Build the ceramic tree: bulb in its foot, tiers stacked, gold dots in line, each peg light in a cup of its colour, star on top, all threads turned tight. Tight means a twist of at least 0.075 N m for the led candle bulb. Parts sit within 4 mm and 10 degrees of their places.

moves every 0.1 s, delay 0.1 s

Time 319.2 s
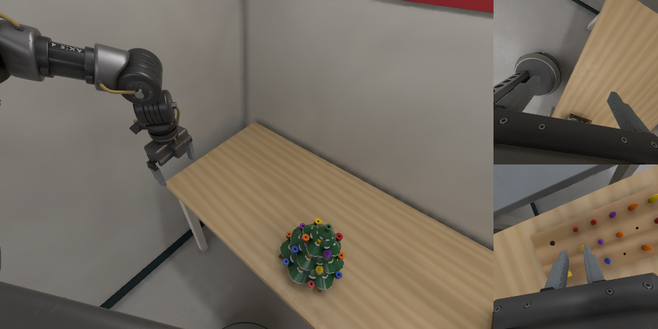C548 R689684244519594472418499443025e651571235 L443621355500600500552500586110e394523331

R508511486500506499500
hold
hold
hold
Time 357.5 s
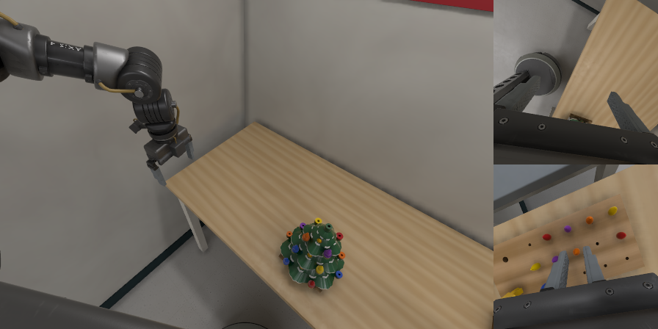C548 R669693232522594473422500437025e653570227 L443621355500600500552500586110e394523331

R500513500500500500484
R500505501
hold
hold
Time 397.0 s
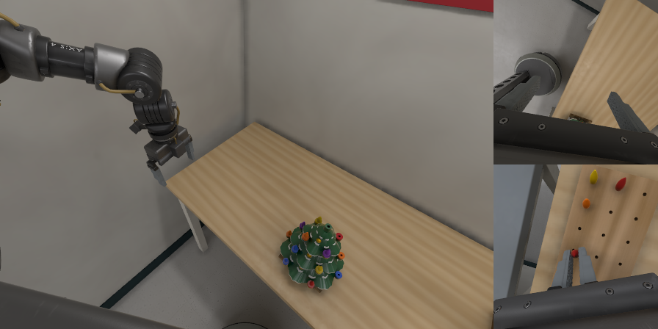C548 R680689236491594467404500526011e650575239 L443621356500600500552500586110e394524331

R455482538500509500500
R452483542500510501500
R452483545500510501500
R455484546500511501500
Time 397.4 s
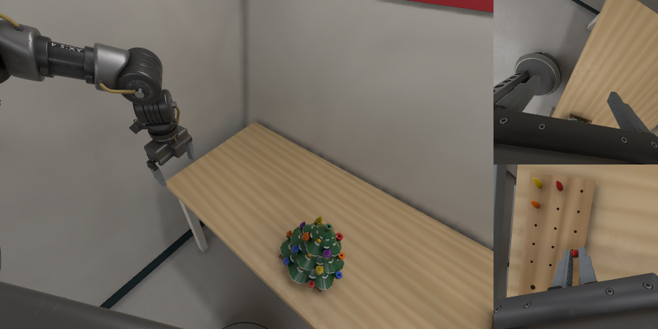C548 R660681253487594469408500539011e651569239 L443621355500600500552500586110e394524330

R455485547500512501500
R455486547500512501500
R456486548500511500500
R456487548500511500500
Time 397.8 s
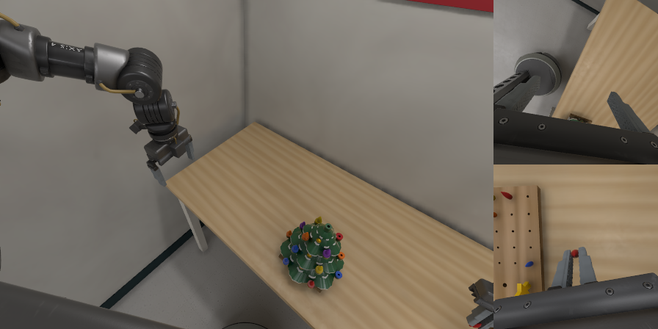C548 R641675273482594472416500555011e649568248 L443621355500600500552500586110e394524330

R455488547500511500500
R453489546500510501500
R451489544500509501500
R450489542500507500500e484500535
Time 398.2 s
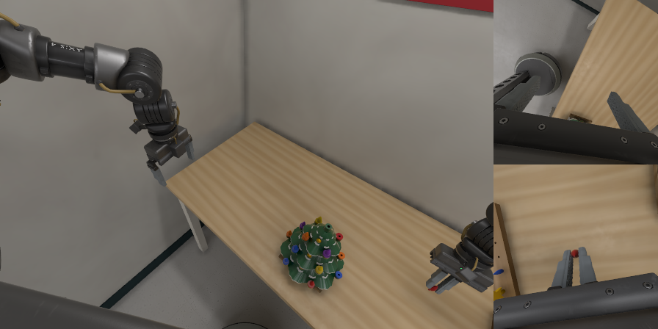C548 R621670293477594475425500567011e644570261 L443621355500600500552500586110e394524330

R449489541
R449489540500501500500e476498542
R448489539e473495542
R448489537e470497541
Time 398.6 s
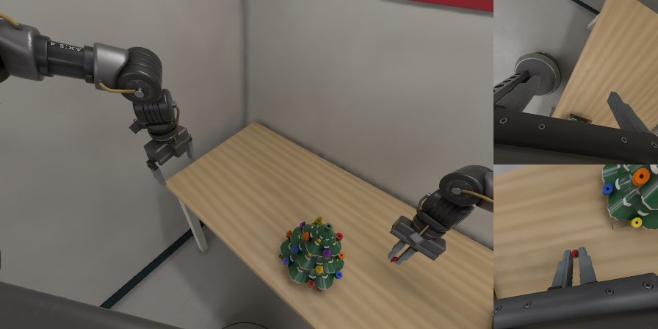C548 R599665310477594475428500569011e634568279 L443621355500600500552500586110e394523330

R447489537e467500538
R447490535e464495538
R446491533e460492539
R452492529e463494531
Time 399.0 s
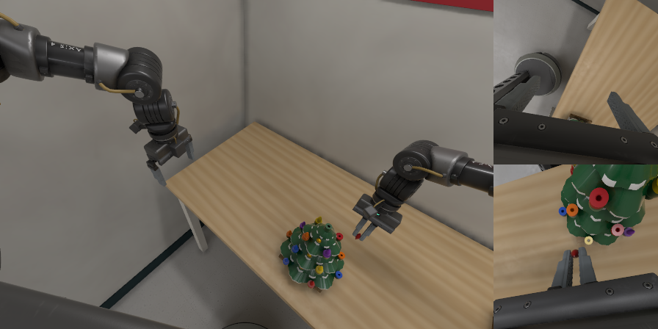C548 R576660325477594475428500569011e618566296 L443621355500600500552500586110e394523330

R461494522
R476496513
R490498506
hold
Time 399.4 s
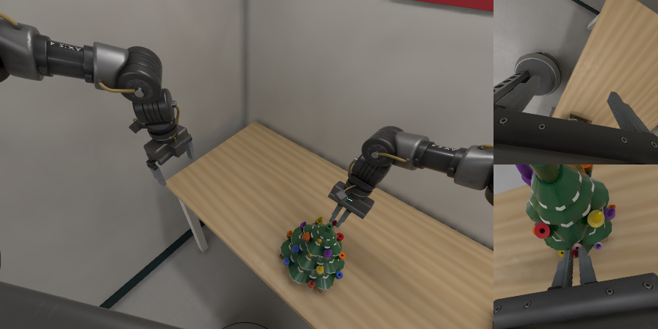C548 R564658332477594475428500569011e609566302 L443621355500600500552500586110e394523330

hold
hold
hold
R498505499
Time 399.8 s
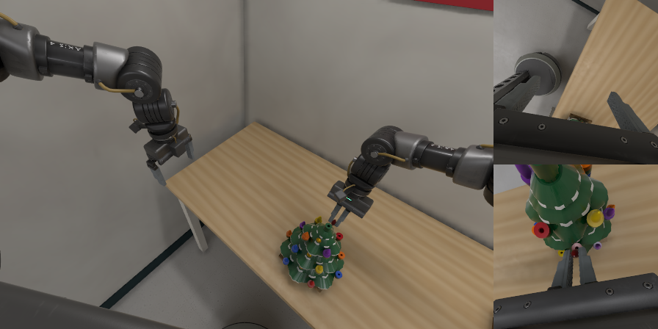C548 R564658332476594475428500569011e609566302 L443620355500600500552500586110e394523330

R497510497
R498511498
R500510499
R501511500
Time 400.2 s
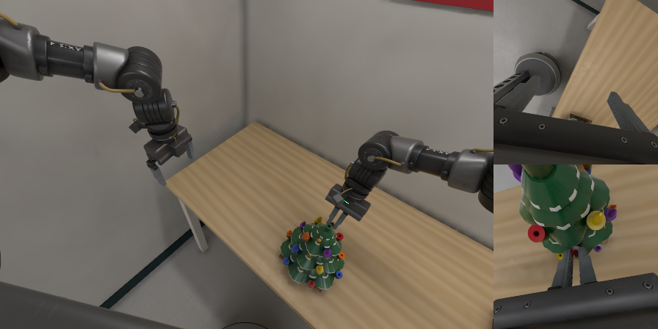C548 R563663332477594475428500569011e608569302 L443621355500600500552500586110e394523330

R500511500
R499507500
hold
hold
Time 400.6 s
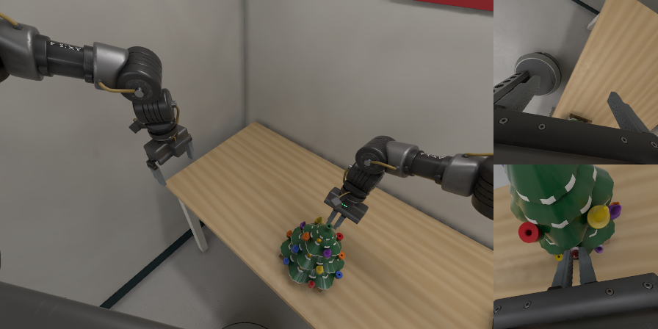C548 R563666332477594475428500569011e607571303 L443621355500600500552500586110e394523330

hold
R500500500500500500511
hold
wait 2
R503494503
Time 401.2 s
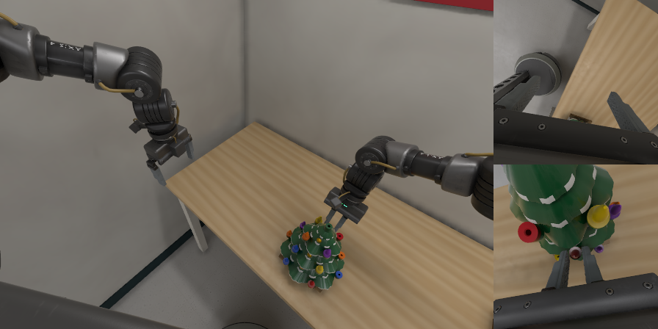C548 R564666332477594475428500569022e607571303 L443621355500600500552500586110e394523330

R509485508
R519483505
R531490492
R542497478
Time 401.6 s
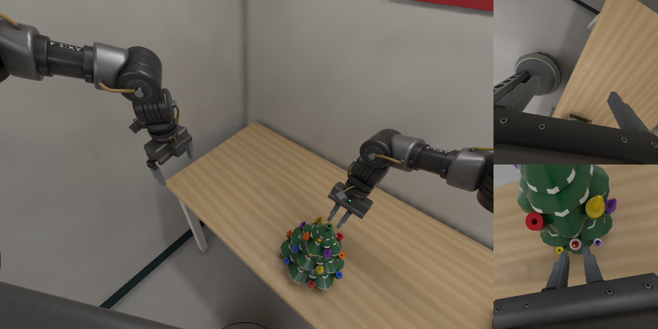C548 R570661333477594475428500569022e612567300 L443621355500600500552500586110e394523330

R550501470
R554503466
R554505464
R551507464500502500500e534495463
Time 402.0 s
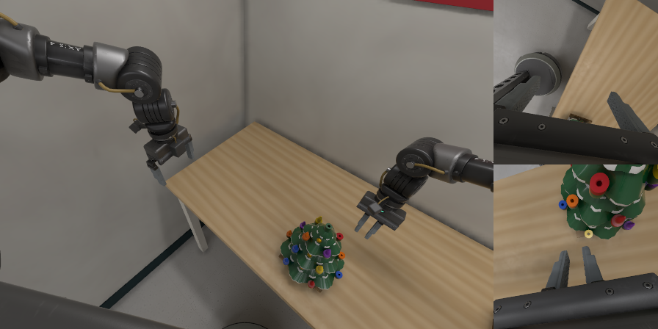C548 R591661321477594475428500569022e628565286 L443620355500600500552500586110e394523330

R550508463500503500500
R549508461499504500500
R548509458499504500500
R547510457500504500500
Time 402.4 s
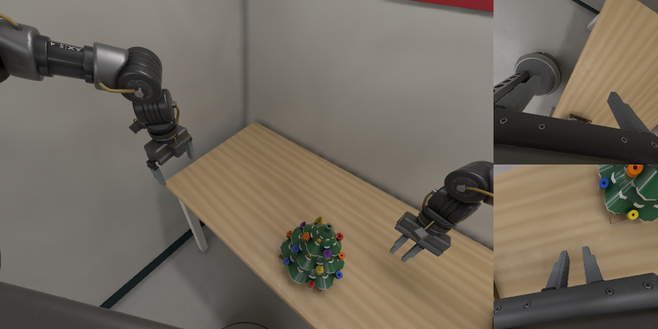C548 R613665304475594476431500572022e642565269 L443621355500600500552500586110e394523330

R544511456500505500500
R542512454500505500500
R540512452500504500500
R538512451
